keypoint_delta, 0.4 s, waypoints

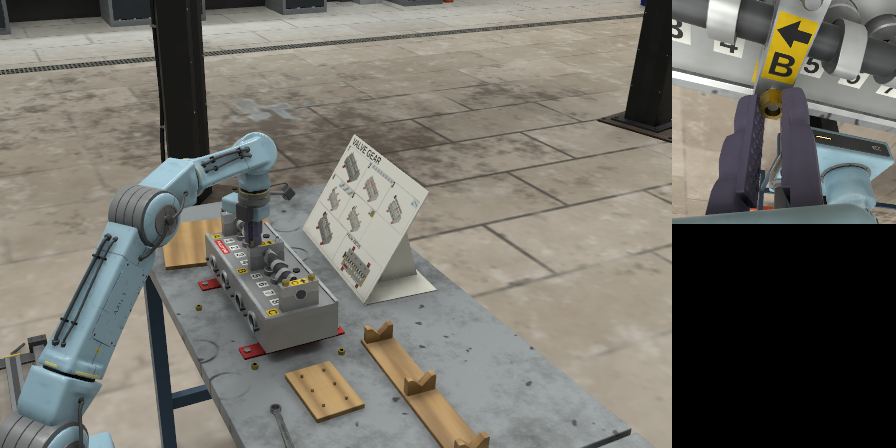R -164 737 1446, -1 100 -1, 82 0 -57, 12. Base. Camera 922, 1 43 90, 100 -1 0

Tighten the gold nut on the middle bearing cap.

R500500501488500509514500491 B500500500
